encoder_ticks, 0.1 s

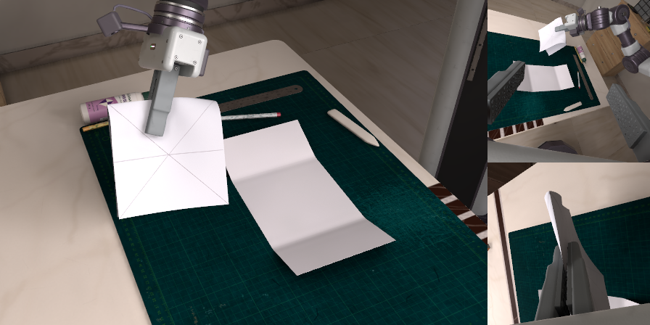R joints 28 46 -2 86 -70 -44 -60, 615 -456 144, 62 -4 -79, -59 -69 -42, 2. L joints 62 41 -39 116 -62 11 -83, 492 10 388, 12 -91 -40, -92 -25 30, 104. Torso joints 742. Camera 1102 -154 583, -71 -26 -65, -33 94 -1
2370,2572,2028,3023,1253,1544,1369,2,2752,2517,1605,3371,1341,2176,1108,104,742

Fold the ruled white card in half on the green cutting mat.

2334,2570,2057,3019,1290,1582,1346,5,2753,2517,1605,3372,1341,2175,1110,104,742
